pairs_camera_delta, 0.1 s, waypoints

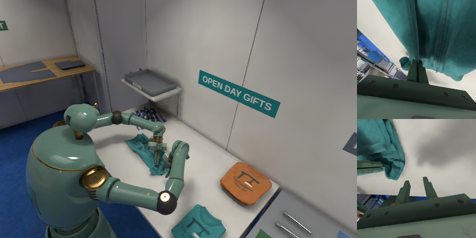R -76 303 1158, -42 73 54, 60 67 -43, 34. L -138 268 1286, -5 99 -13, 89 10 44, 2. Base. Camera 997, 5 -82 -56

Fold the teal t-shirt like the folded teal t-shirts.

R: position x=-4 y=-2 z=-1 rotation rx=-0.9 ry=+4.0 rz=+3.2 grip=+1 | L: position x=-1 y=+0 z=-1 grip=-2 | base forward=+0 left=+0 turn_left=+0.0
